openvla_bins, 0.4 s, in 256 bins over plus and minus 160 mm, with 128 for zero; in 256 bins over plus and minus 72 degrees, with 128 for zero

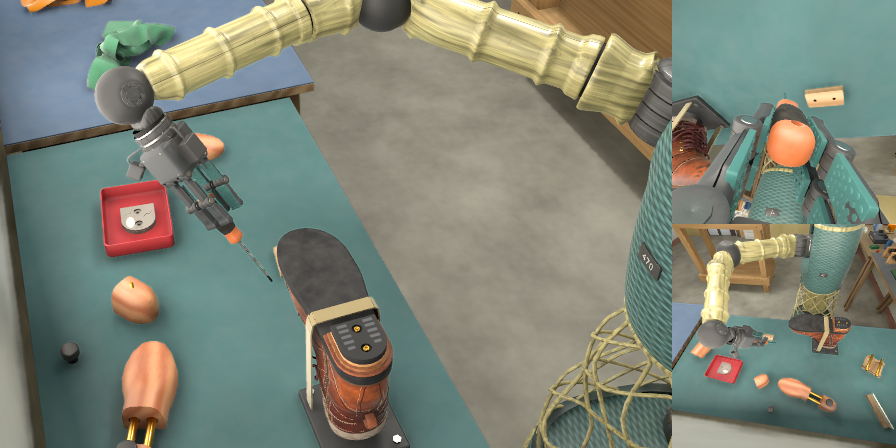R -186 -24 1381, 56 72 40, 32 -63 71, 29. Camera 1078, 0 -74 -68

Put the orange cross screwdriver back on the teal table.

128 141 139 128 128 128 1
